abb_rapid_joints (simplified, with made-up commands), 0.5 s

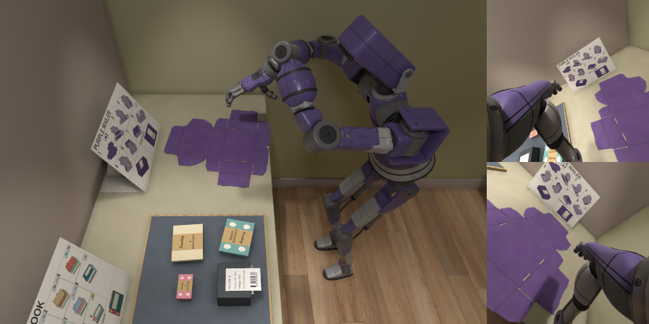R joints 56 77 -32 115 55 -74 37, 474 -384 1010, -6 -12 -99, 99 -10 -5, 96, tips 15 -36 106, 21 130 107, 4 130 108, -13 129 106. L joints 117 7 -56 82 53 -110 59, 545 -35 1252, 0 0 -100, -100 0 0, 96, tips 15 37 106, 21 -130 107, 4 -130 108, -13 -131 105. Torso joints 467. Base. Camera 717 965 2048, -10 -67 -74, -99 13 1
T_ROB_R: MoveAbsJ [56.4,76.7,-32.4,115.1,55.3,-73.8,37.2], v10, fine, tool0;
T_ROB_R: g_MoveTo 96.0;
T_ROB_R: Set_thumb [15.1,-36.0,106.1];
T_ROB_R: Set_index [21.1,129.8,107.0];
T_ROB_R: Set_middle [3.8,129.6,108.4];
T_ROB_R: Set_ring [-12.7,129.2,106.1];
T_ROB_L: MoveAbsJ [117.3,6.5,-56.2,82.1,52.5,-110.5,59.0], v10, fine, tool0;
T_ROB_L: g_MoveTo 96.0;
T_ROB_L: Set_thumb [15.1,36.5,106.1];
T_ROB_L: Set_index [21.1,-129.7,107.1];
T_ROB_L: Set_middle [3.8,-130.1,107.9];
T_ROB_L: Set_ring [-12.7,-130.8,104.7];
Set_torso [467.1];
Set_base [0.0,0.0,0.0];

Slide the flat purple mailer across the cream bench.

T_ROB_R: MoveAbsJ [54.9,74.5,-33.8,109.5,53.3,-69.6,34.3], v80, fine, tool0;
T_ROB_R: Set_thumb [15.0,-21.4,117.3];
T_ROB_R: Set_index [21.1,109.2,122.3];
T_ROB_R: Set_middle [3.8,108.6,124.1];
T_ROB_R: Set_ring [-12.6,108.5,120.7];
T_ROB_L: MoveAbsJ [114.8,12.1,-70.9,85.3,57.0,-95.5,60.1], v200, fine, tool0;
T_ROB_L: Set_thumb [15.0,21.6,117.6];
T_ROB_L: Set_index [21.0,-107.5,123.3];
T_ROB_L: Set_middle [3.9,-109.6,123.6];
T_ROB_L: Set_ring [-12.6,-109.5,120.4];
